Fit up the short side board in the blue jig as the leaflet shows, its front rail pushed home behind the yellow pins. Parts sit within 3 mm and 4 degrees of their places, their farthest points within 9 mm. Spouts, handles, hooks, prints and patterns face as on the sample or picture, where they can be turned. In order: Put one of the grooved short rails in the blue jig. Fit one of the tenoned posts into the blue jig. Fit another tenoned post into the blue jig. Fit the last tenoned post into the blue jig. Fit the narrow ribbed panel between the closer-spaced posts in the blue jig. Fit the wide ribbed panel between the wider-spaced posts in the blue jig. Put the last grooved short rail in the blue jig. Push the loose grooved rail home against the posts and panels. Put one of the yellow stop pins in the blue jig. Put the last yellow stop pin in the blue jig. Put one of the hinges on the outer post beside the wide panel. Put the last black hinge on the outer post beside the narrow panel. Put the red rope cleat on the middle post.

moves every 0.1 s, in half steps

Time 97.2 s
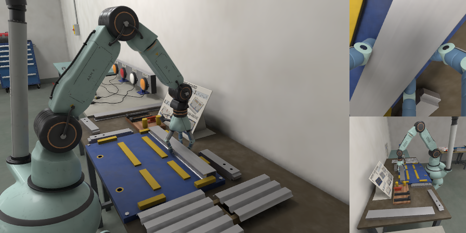C521 R506634498499600500588501548056t500453646i527516645m475517645e457506467

Rt499524494m503484496
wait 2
R500498500t500532491i491481493m512480491
R498502499500500500500t500526494i489488494m513487493
Rt500509499i498495499m503494499
Rt500498500i502500500m498500500
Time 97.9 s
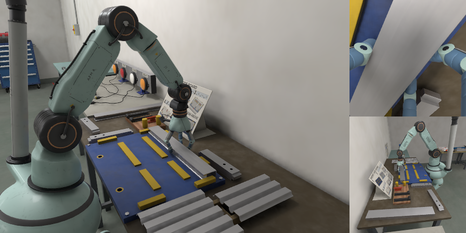C521 R505634498500600500588500548055t500454646i526517645m477518645e457506466

Rt500496500i504501500m496500500
Rt500495500i506502500m494501500
Rt500487500i521510501m477510501
Rt500486500m474511501
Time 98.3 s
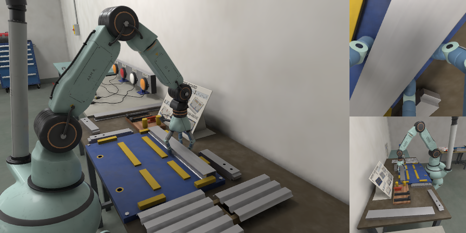C521 R505634498500600500588500548071t500446646i533520646m469520646e457506467

Rt500494500i513507500m482508500
Rt500504500i505502500m495502500
Rt500508500i501500500
R500498500t500506500
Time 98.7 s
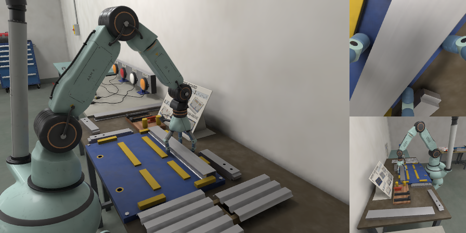C521 R505634498499600500588500548095t500443646i547527646m452528646e457506467

R500478500
R502458499500502500500
R507444494500516500500
R512444490500532500500t500503500i495497500m504497500
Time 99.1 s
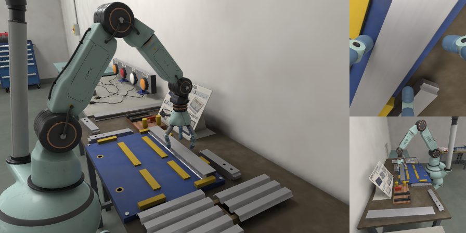C521 R506626498500600500590500544092t500446646i547527646m453527646e454503464

R519466486500548500500
R525490485500560500500t500503500m504497500
R528502482498564501500t500505500i497498500m504498500
R526502482498564501500t500505500
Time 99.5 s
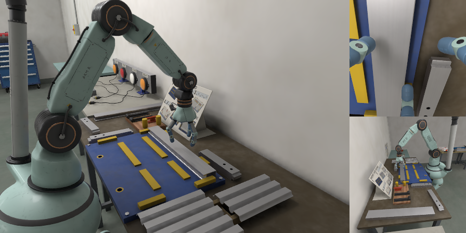C521 R510622495500600500599500510084t500449646i542524646m457524647e454502462

R526502482500566500500t500503500i495497500m505498500
R526502482500566500500t500509499i487493498m512493498
R526502482500564500500t500501500i500500501m501500500
R526502482500564500500i503502500m497501500
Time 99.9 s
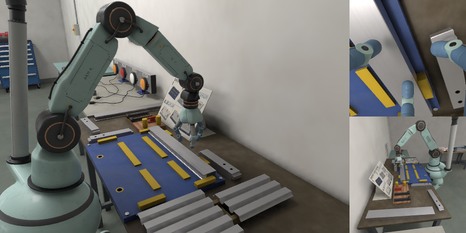C521 R516622490499600500590501456065t500457646i534520646m466520646e457504461

R526502482500564500500
R526502482499564498500i503502500
R524504481498564499500
R524502481498564501500
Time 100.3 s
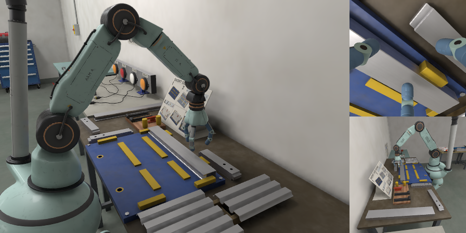C521 R522623487499600499560500420076t500454646i540523646m460523646e460505460

R528502482500564500500
R526502482500564500500
R526502482500564500500
R526502482499564498500
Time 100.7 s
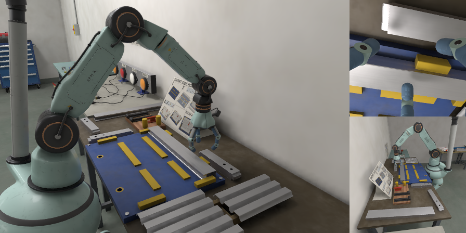C521 R528623482499600500515500401077t500454646i540523647m460523646e463507459

R526502482499564498500
R526502482500564500500
R524502483500564500500
R526502482500564500500
